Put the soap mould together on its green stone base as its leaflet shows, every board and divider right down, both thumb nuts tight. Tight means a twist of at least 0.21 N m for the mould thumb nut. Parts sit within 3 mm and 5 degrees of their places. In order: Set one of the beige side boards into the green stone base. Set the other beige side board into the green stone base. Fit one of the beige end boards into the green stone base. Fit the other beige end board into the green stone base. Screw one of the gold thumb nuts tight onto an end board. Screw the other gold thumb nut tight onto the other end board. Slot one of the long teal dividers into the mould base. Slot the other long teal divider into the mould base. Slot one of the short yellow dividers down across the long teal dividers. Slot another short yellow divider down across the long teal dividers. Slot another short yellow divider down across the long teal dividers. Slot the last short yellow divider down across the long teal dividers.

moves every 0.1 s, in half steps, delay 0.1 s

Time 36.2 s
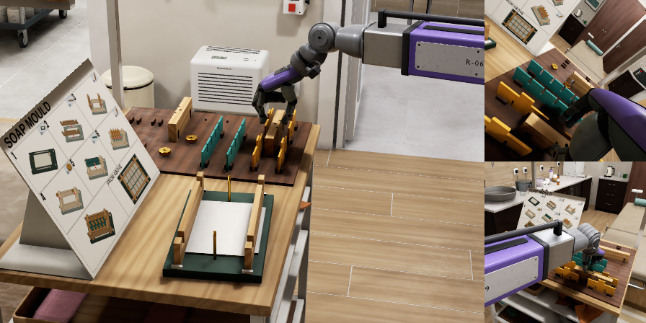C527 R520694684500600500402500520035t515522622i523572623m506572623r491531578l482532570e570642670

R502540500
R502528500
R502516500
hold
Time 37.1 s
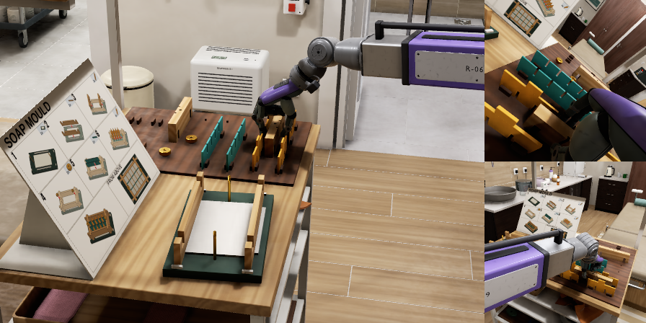C527 R520700684500600500402500520025t516529622i522569623m504569624r491531578l482532570e570647670

Rt501507500i500497500m499497500
Ri500497500m500495500
Ri500497500m500495499
Rt500502499i500495499m500495499
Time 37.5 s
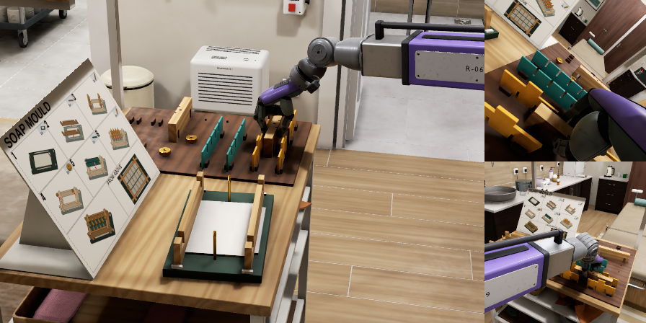C527 R520700684500600500402500520018t516533623i522567623m504566624r491531578l482532570e570647670

Rt500504498i499494499m500494498
Rt500505499i499493499
Rt500508498i499495499
Rt500510497i500493498
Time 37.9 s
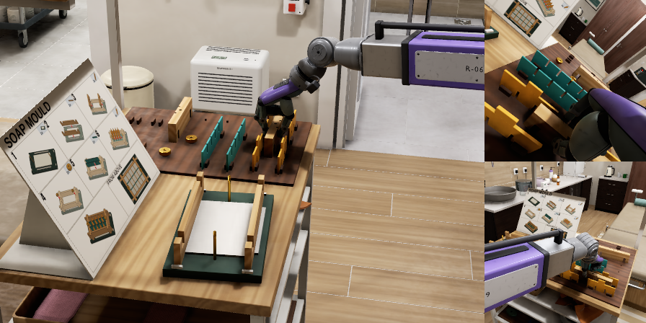C527 R520700684500600500402500520016t516532623i522564623m503563623r491531578l482532570e570647670

Rt500511497
Rt500513497i500494499
R500492500
R500478500
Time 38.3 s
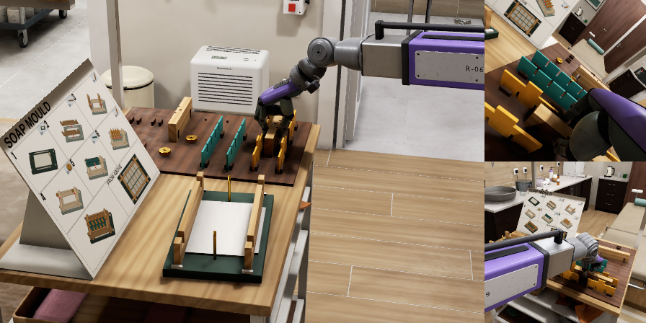C527 R520700684500600500402500520016t516534623i522564623m503564624r491531578l482532570e570647670

R502458500
R502436498
R506414491500504500500
R512394479500508500500
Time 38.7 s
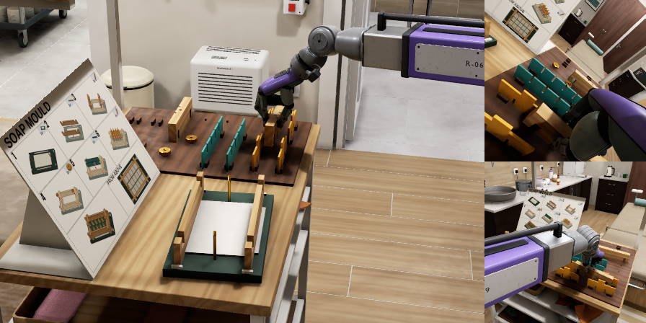C527 R521687683500600500402500521016t516534623i522564623m503565624r491531578l482532570e570638669

R525398456500516500500
R537426425500528500500
R527460398500544500500
R500482384500558500500
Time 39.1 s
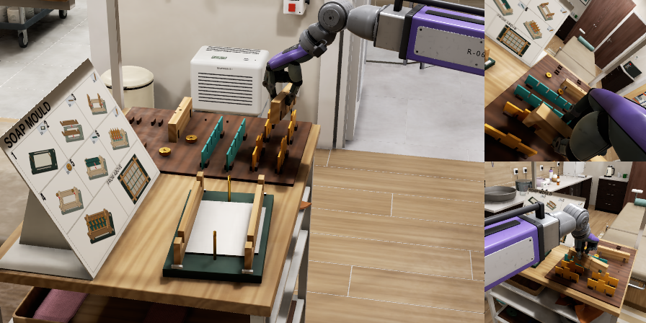C527 R526674669500600500409500542016t515534623i522564623m503565624r491531578l482532570e576626654

R465494385500566500500
R441498388500570500500
R428500393500570500500
R422500396500570500500
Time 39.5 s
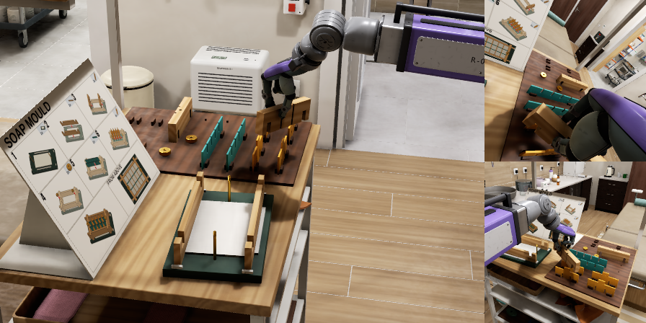C527 R515674648500600500436500577016t515534623i522564623m503565624r491531578l482532570e564626629

R419498399500570502500
R417498399500572502500
R418500403500570500500
R418504403500570500500
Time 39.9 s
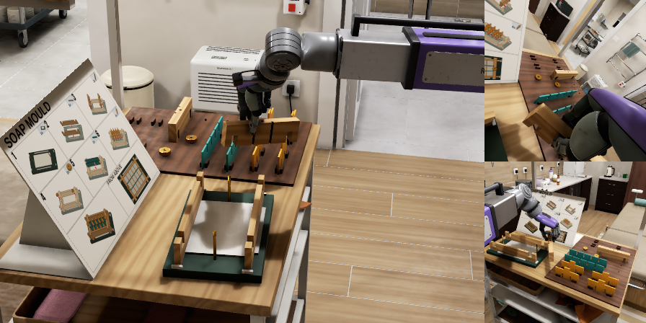C527 R500674629500600501477499597016t515534623i522564623m503565624r491531578l482532570e539626606

R424508414500562500500
R438510429498552500500
R459514453498536500500
R480520476498520500500
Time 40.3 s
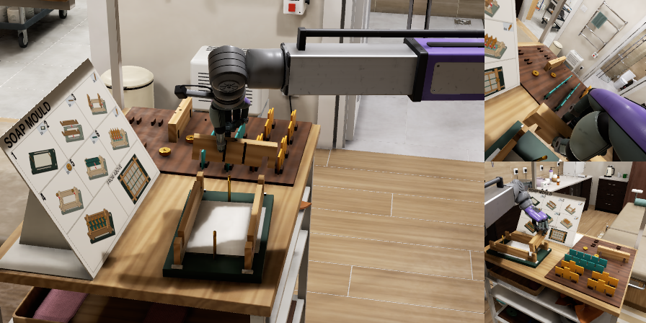C527 R489677616500600501507499600016t515534623i522564623m503565624r491531578l482532570e516627592

R494518491
hold
hold
R502498502
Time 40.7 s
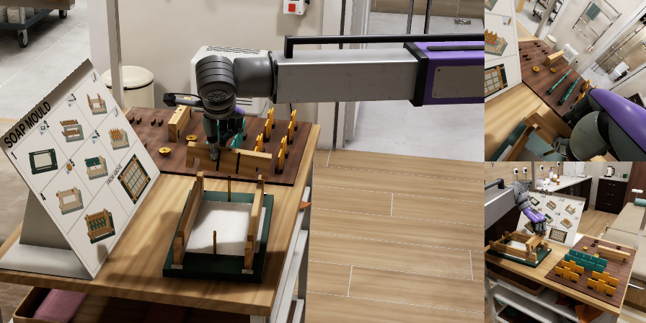C527 R488679615500600501510499599016t515534623i522564623m503565624r491531578l482532570e514630590

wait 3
R503496503
hold
R503496503
hold
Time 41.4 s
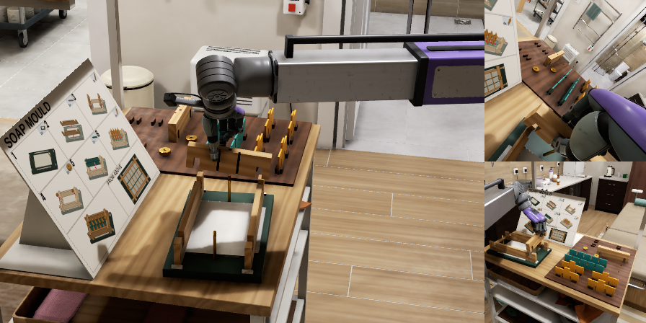C527 R489679615500600501510499599016t515534623i522564623m503565624r491531578l482532570e515630591

hold
R502494502
R502490502
hold
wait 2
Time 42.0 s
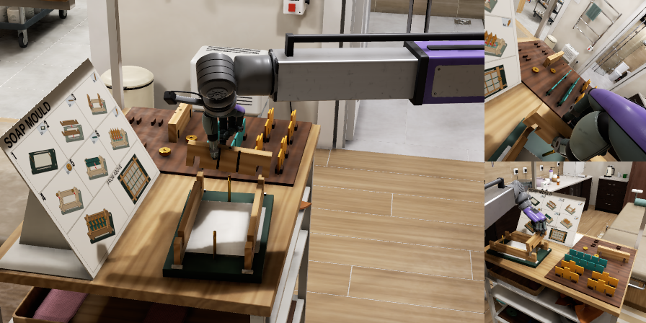C527 R489678615500600501510499599016t515534623i522564623m503565624r491531578l482532570e515629591

R500502502499500494500
R500508502496500489500
R498512500495502485500
R500510500495502485500
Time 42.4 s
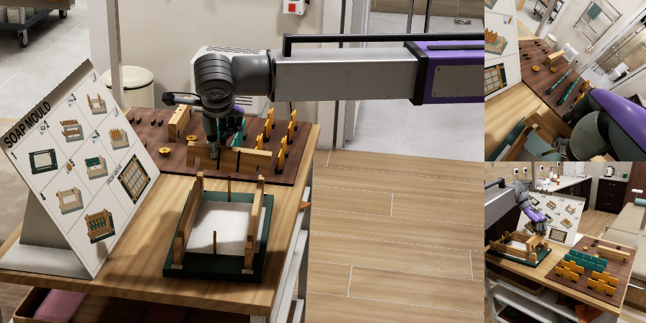C527 R488679615504600500510500599016t515534623i522564623m503565624r491531578l482532570e512630591

R500508500496500491500
R502506502
R502506502
R502504502
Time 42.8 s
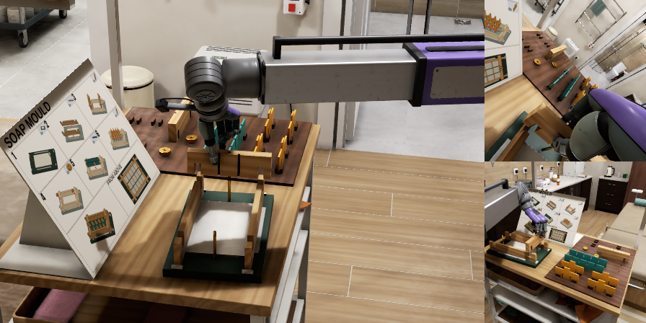C527 R488682615510599497510502599016t515534623i522564623m503565624r491531578l482532570e510631592

R500506502
R500506502
hold
hold
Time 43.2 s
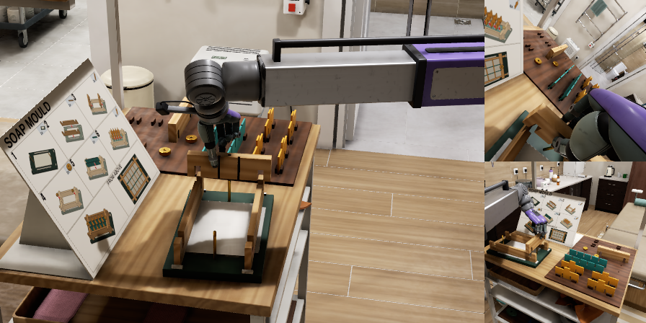C527 R488683615510599497510502599016t515534623i522564623m503565624r491531578l482532570e509632592

hold
R502500502
R502504502500500498500
R502510502
R502516502
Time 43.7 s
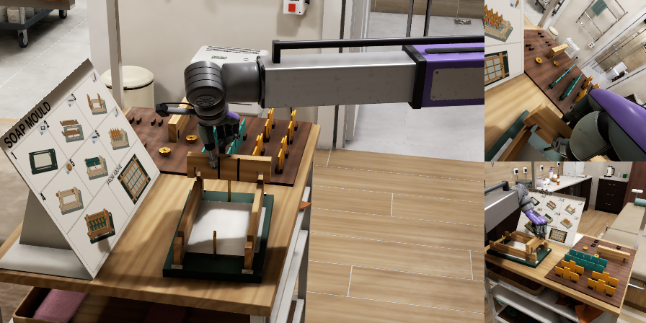C527 R488684615511599497510502599016t515534623i522564623m503565624r491531578l482532570e509633592

R502520502
R502520502
R502520502
R502518502
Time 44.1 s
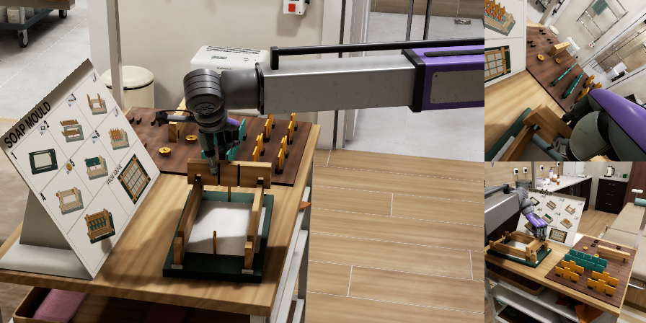C527 R488688615511599497510502599016t515534623i522564623m503565624r491531578l482532570e509637592

R502514502
R502510502
R502508502
R502506502
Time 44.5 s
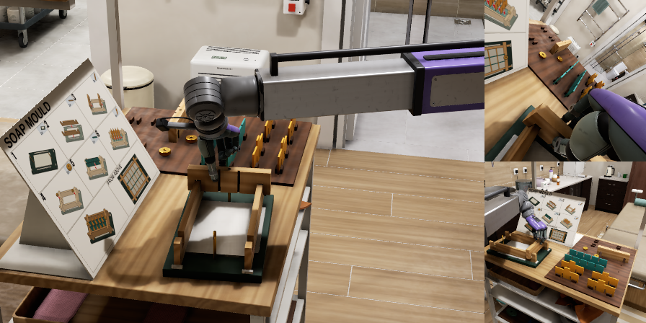C527 R488691615511599497510502599016t515534623i522564623m503565624r491531578l482532570e509640592

R502502502
hold
hold
R500510502
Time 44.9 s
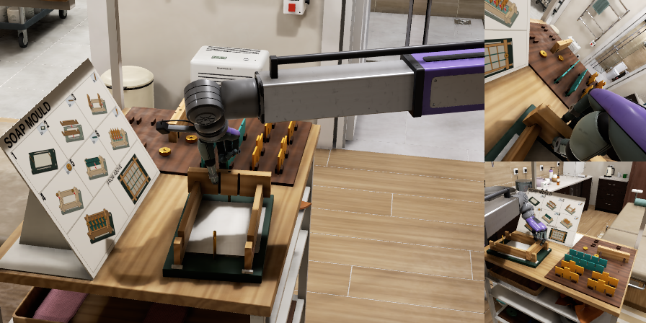C527 R488692615511599497510502599016t515534623i522564623m503565624r491531578l482532570e509640592

R500520502
R502522502
R502514502
R502510502
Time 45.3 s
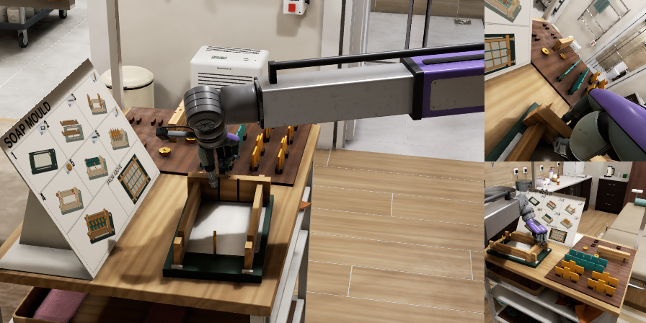C527 R488696615511599497510502599016t515534623i522564623m503565624r491531578l482532570e509643592

R502510502
hold
R502502502
hold
hold
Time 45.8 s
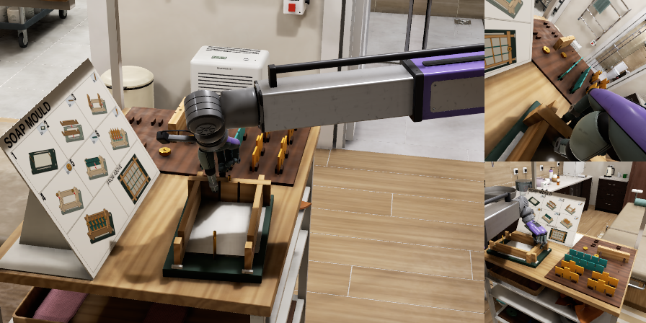C527 R488697615511599497510502599016t515533623i522564623m503564624r491531578l482532570e509645592

Rt499501499i500495499m500496499
R500500502i500498500m500499500
Rt500501500i500501500m500501500
R502498502t500501500
R502496502t501500500i500502500m500502500
R502492502
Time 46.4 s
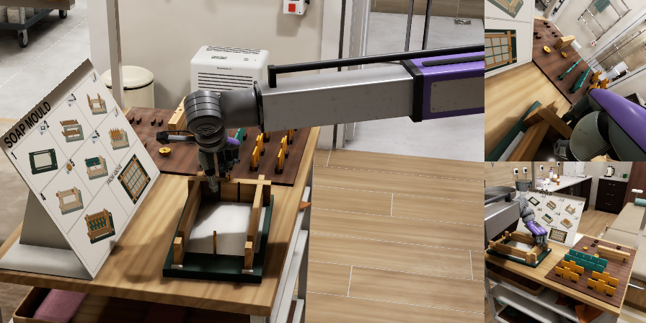C527 R488698615511599497510502599019t515532624i522565623m503566624r491531578l482532570e509645592

R502482502t500497500i500503500m500503500
R501468506t500493499i500507500m500506500
R495458524500490502500t500491499i501508500m502508500
R486456548498478502500t500494499i501505499m502505499
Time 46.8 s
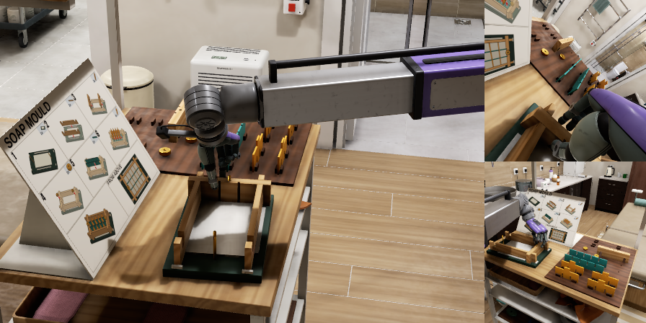C527 R487692617510599498507502600034t515524623i523573623m504573624r491531578l482532570e509641593

R474464581497460505500i501501499m502501499
R466476608495448505500i501499500
R463486624497440507500m501499500
R460490627497438507500
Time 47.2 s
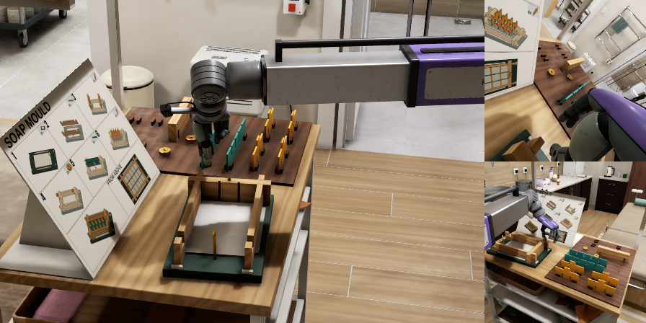C527 R481688637509600498473504596035t515523622i524573623m506573623r491531578l482532570e512636610

R460492627497436507500
R460496627497436507500
R460496629498436509500
R460498629498436509500
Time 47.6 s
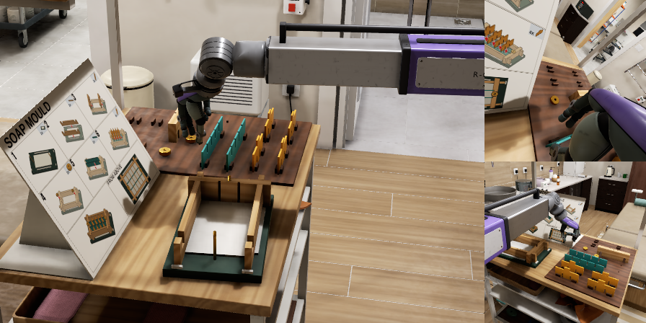C527 R473687658507600498441505580035t515523622i524572623m506573623r491531578l482532570e515635635

R458498630500436508500
R460500629500438508500
R460502627500438508500
R461504623499440506500
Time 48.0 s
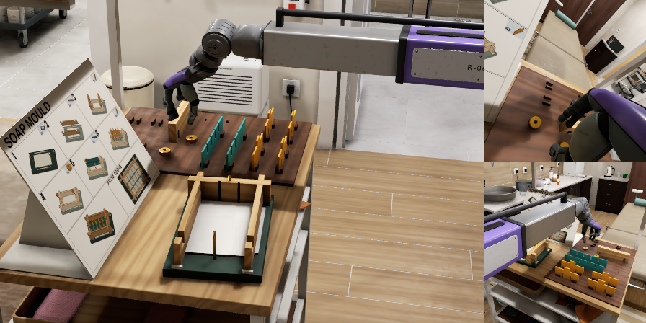C527 R465688682503600500413503550035t515523622i524572623m506573623r491531578l482532570e513636664

R466506608499446506500
R472508588499456506500
R483512557501472504500
R491514535501484504500
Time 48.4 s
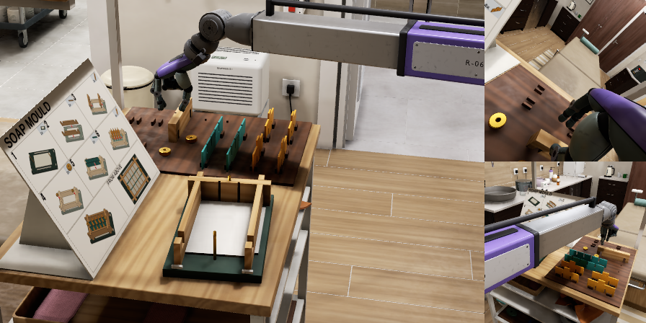C527 R459690699501600500402501522035t515523622i524572623m506573623r491531578l482532570e510638686

R499512513
R501504506
R502498500500500500500
hold
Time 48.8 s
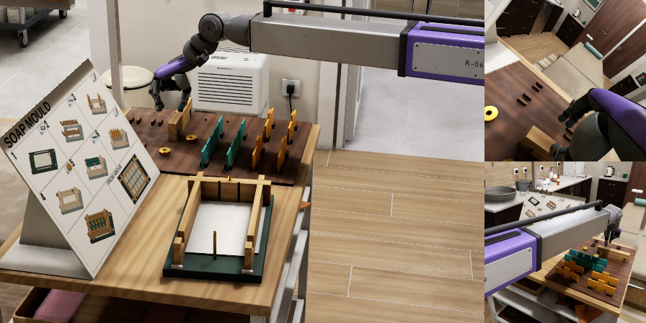C527 R458691701500600500402500519035t515523622i524572623m506573623r491531578l482532570e510640689

hold
R508484509
R515472523500498500500
R526474544
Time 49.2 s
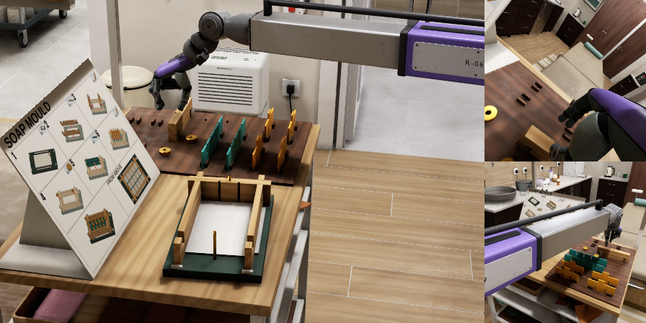C527 R460688704500600500402500518035t515523622i524572623m506573623r491531578l482532570e510638690

R532492554500496500500
R528512545
R516522525
R506516507
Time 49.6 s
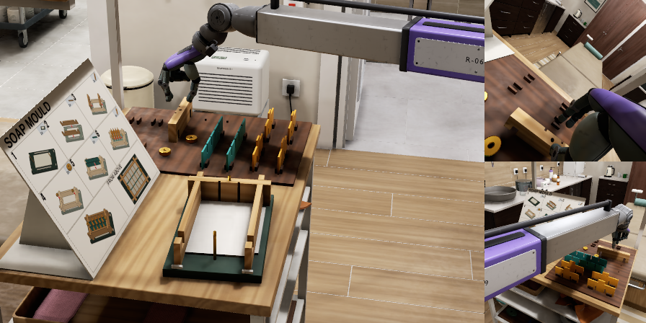C527 R464690711500600500401500517035t515523622i524572623m506573623r491531578l482532570e514639698

R502506502
hold
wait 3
R501498496
hold
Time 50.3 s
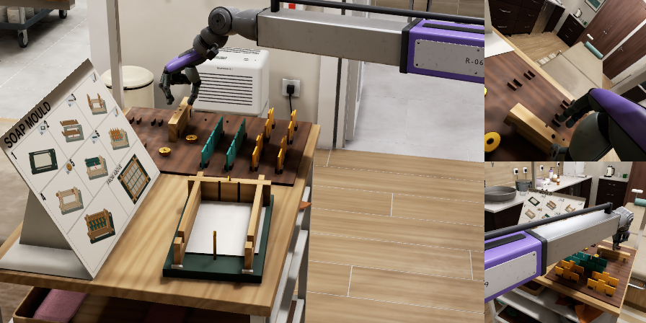C527 R464691711500600500401500517035t515523622i524572623m506573623r491531578l482532570e514640698

hold
hold
R504508499
R504520499
R504532499
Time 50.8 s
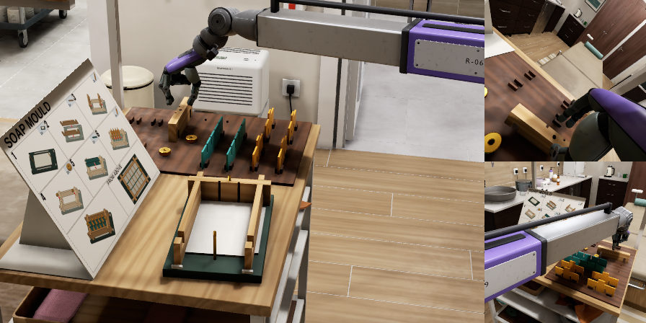C527 R464693711500600500401500517035t515523622i524572623m506573623r491531578l482532570e514642698

R502534500
R502530500
R502522500
R502510500
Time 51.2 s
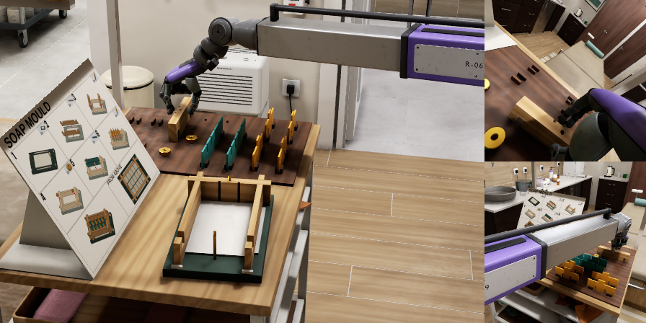C527 R464699711500600500401500517035t515523622i524572623m506573623r491531578l482532570e514647698

hold
R502498500
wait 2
Rt501509500i498497500m498497501
hold
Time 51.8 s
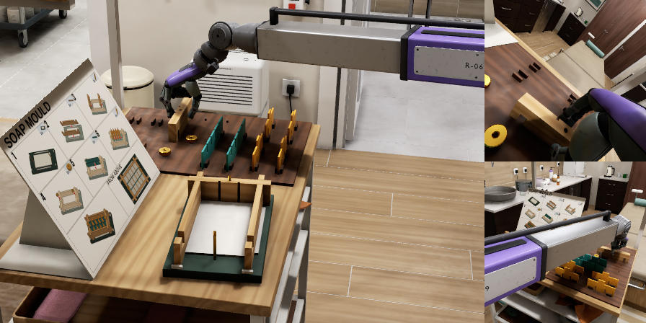C527 R464700711500600500401500517032t515524622i524572623m506572623r491531578l482532570e514647698

Rt501509500
Rt501506500i500497500m499496500
Ri500496500m499496500
Rt500502500i500496500m500495500
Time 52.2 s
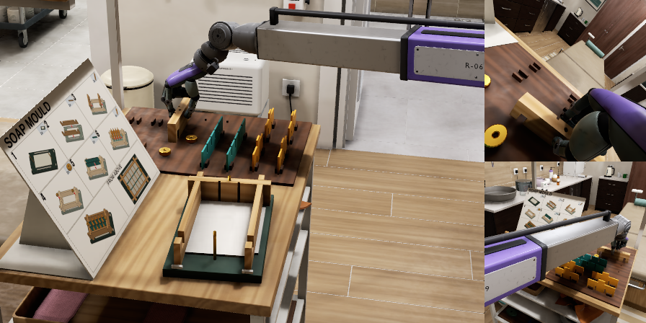C527 R464700711500600500401500517018t517534623i522567623m503567624r491531578l482532570e514647698

Rt500502499i499494499m500495499
Rt500503499i499493499m500494498
Rt499503499i499493499
Rt499505498i500493498
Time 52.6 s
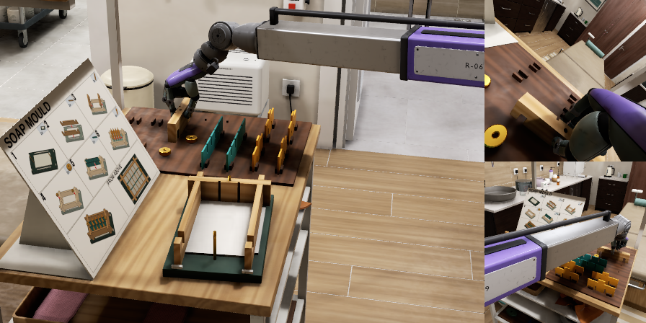C527 R464700711500600500401500517017t516532623i521563623m503564623r491531578l482532570e514647698

Rt499507498i500494499
Rt500509498m500497499
Rt500512497
R502488500
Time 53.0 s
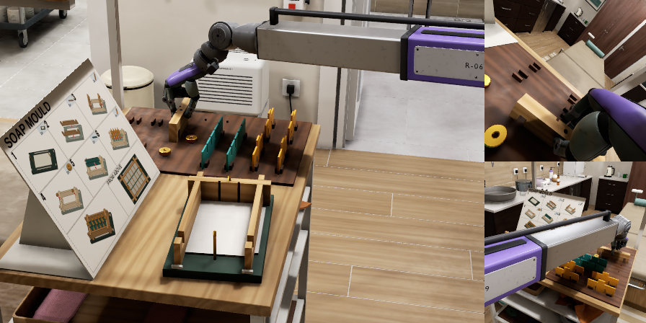C527 R464700711500600500401500517016t516532623i522563623m503563623r491531578l482532570e514647698

R502474500
R503452493500502500500
R504428481500504500500
R509416455500512500500
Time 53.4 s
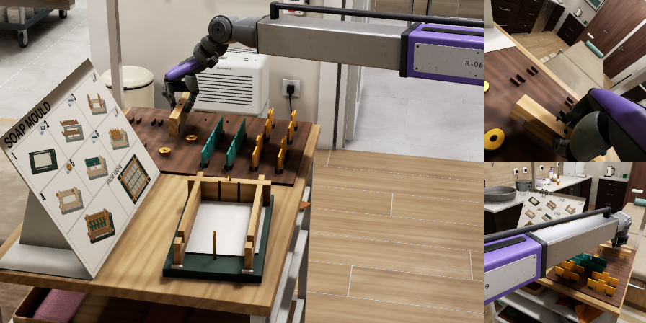C527 R464693710500600500402500518016t515532623i522563623m503564623r491531578l482532570e514641696

R516414421500522500500
R520430391500530500500
R522446375500536500500t499505498
R523462370500538500500t500507497
